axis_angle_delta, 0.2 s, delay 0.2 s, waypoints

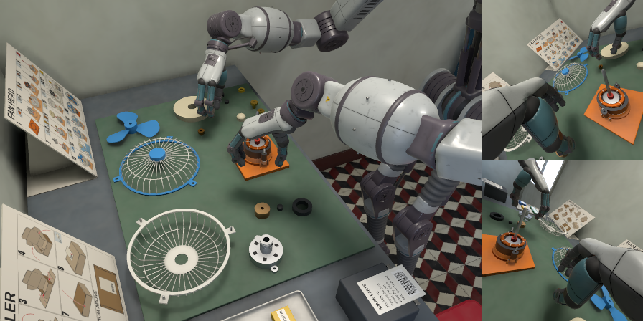R 626 -297 105, 15 15 -98, 71 67 21, 40, tips 21 28 153, 33 88 155, 9 88 155. L 606 6 137, 1 -1 -100, -85 52 -2, 74, tips 21 -10 153, 34 -106 155, 9 -103 154. Base. Camera 943 701 844, -28 -68 -68, -92 40 -2

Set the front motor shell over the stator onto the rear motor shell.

right position: 0.0 0.0 -0.1; rotation: -0.54 0.84 0.07 0.8; gripper: 4.0; thumb: 0.0 0.0 0.0; index: 0.0 0.0 0.0; middle: 0.0 -0.1 0.0
left position: 4.0 9.2 0.0; rotation: 0.43 0.90 0.12 0.9; gripper: 5.5; thumb: 0.0 -0.9 0.0; index: 0.0 1.2 0.0; middle: 0.0 0.8 0.0
base: 0.0 0.0 0.0
